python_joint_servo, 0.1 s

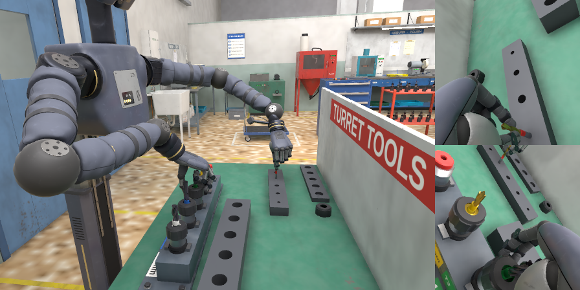R joints 55 51 -88 137 27 -64 53, 359 -80 122, 0 1 -100, 76 65 0, 44, tips 16 15 124, 25 74 126, 6 74 126, -10 43 56, -22 42 51. L joints 79 50 -106 76 126 -42 -66, 575 248 85, 1 0 -100, -34 94 -1, 0, tips 15 -36 124, 16 -54 125, 6 -43 69, -10 -40 61, -21 -40 55. Torso joints 811. Base. Camera 646 -811 494, -27 92 -29, 96 27 -4
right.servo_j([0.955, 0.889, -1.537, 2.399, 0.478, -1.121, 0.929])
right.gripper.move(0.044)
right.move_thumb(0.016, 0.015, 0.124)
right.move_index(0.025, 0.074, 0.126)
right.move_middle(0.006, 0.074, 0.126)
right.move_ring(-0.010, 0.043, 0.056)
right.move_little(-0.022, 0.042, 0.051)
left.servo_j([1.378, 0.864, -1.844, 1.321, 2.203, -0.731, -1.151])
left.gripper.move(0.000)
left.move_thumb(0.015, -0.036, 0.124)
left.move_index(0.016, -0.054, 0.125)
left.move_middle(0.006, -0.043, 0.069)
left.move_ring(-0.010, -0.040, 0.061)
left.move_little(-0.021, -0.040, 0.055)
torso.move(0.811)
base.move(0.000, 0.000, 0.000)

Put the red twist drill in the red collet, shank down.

right.servo_j([0.961, 0.892, -1.541, 2.397, 0.489, -1.113, 0.910])
right.gripper.move(0.047)
right.move_thumb(0.016, 0.013, 0.124)
right.move_index(0.024, 0.076, 0.126)
right.move_middle(0.006, 0.077, 0.126)
right.move_ring(-0.010, 0.043, 0.055)
right.move_little(-0.021, 0.041, 0.051)
left.move_thumb(0.017, -0.049, 0.120)
left.move_index(0.018, -0.042, 0.120)
left.move_middle(0.006, -0.043, 0.067)
left.move_ring(-0.010, -0.040, 0.059)
left.move_little(-0.021, -0.040, 0.053)
